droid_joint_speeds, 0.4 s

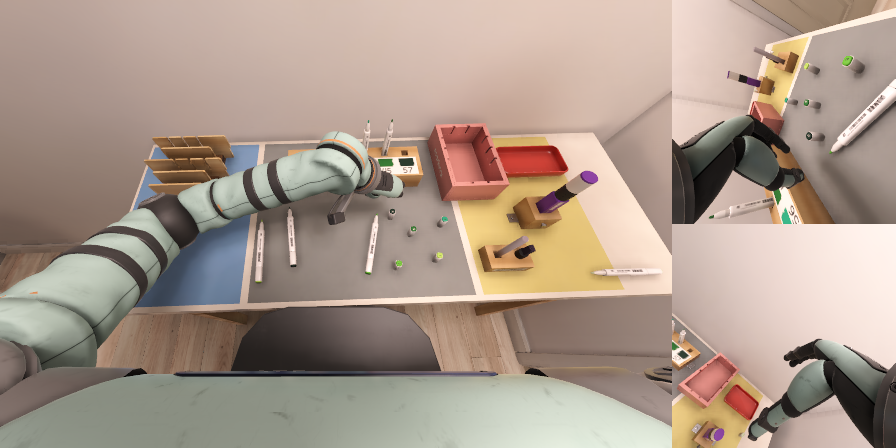R joints 14 130 21 88 150 -93 44, 421 -398 519, 0 0 -100, 100 0 0, 81, tips 13 -10 103, 18 89 104, 3 90 105. L joints 56 19 -56 106 63 -81 7, 418 -98 85, 39 1 -92, 2 100 2, 15, tips 13 -20 105, 13 -59 106, 6 -36 62. Torso joints 248. Base. Head 0 57. Camera 122 -2 552, 43 0 -90, 0 -100 0

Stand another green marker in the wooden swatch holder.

[0.00, 0.00, 0.00, 0.00, 0.00, 0.00, 0.00, 0.00, 0.000, 0.000, 0.000, 0.000, 0.000, 0.000, 0.000, 0.000, 0.000, 0.10, 0.00, 0.03, -0.28, 0.86, -0.03, -0.15, 0.81, 0.000, 0.000, 0.000, 0.000, 0.000, 0.000, 0.000, 0.000, 0.000, 0.000, 0.000, 0.000, 0.000, 0.00, 0.00]
